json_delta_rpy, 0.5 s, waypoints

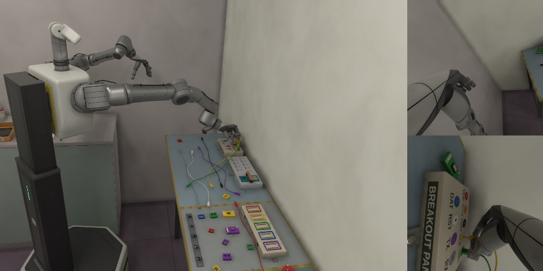R 832 -423 62, 1 -80 -60, 100 -3 6, 0, tips 18 40 122, 20 60 123, 7 49 68, -11 47 60. L 637 224 334, 0 0 -100, -100 0 0, 104, tips 9 10 133, 25 -112 135, 7 -113 135, -11 -113 131. Base. Camera -545 -1464 901, 65 63 -42, 71 -70 5

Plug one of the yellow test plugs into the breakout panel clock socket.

{"right": {"position": {"x": 0.5, "y": 0.1, "z": -4.9}, "grip": 0.01, "thumb": {"thumb_x": 0.1, "thumb_y": 9.4, "thumb_z": -3.5}, "index": {"index_x": 0.8, "index_y": -8.2, "index_z": -4.1}, "middle": {"middle_x": 0.0, "middle_y": 0.0, "middle_z": 0.2}, "ring": {"ring_x": 0.0, "ring_y": 0.0, "ring_z": 0.1}}, "left": {"position": {"x": -0.3, "y": 0.1, "z": 0.2}}, "base": {"forward": 0.0, "left": -0.1, "turn_left": 0.0}}
